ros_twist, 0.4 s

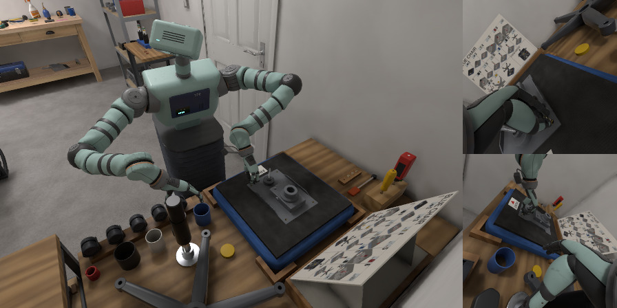R 574 -190 193, 0 0 -100, 38 93 0, 81, tips 8 -16 101, 20 101 99, 3 104 102. L 528 105 103, 0 0 -100, -99 -14 0, 4, tips 13 -30 104, 21 -45 106, 6 -47 106. Base. Camera 1144 -261 839, -70 32 -64, 44 90 -3

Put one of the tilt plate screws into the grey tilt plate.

right_twist: {linear: {x: 0.000, y: 0.000, z: 0.000}, angular: {x: 0.00, y: 0.00, z: 0.00}}
right_gripper: {position: 0.081}
right_thumb: {thumb_x: 0.000, thumb_y: 0.000, thumb_z: 0.000}
right_index: {index_x: 0.000, index_y: 0.000, index_z: 0.000}
right_middle: {middle_x: 0.000, middle_y: 0.000, middle_z: 0.000}
left_twist: {linear: {x: 0.000, y: 0.004, z: -0.006}, angular: {x: 0.00, y: 0.00, z: 0.00}}
left_gripper: {position: 0.000}
left_thumb: {thumb_x: 0.000, thumb_y: 0.000, thumb_z: 0.000}
left_index: {index_x: 0.000, index_y: 0.000, index_z: 0.000}
left_middle: {middle_x: 0.000, middle_y: 0.000, middle_z: 0.000}
cmd_vel: {linear: {x: 0.000, y: 0.000}, angular: {z: 0.000}}
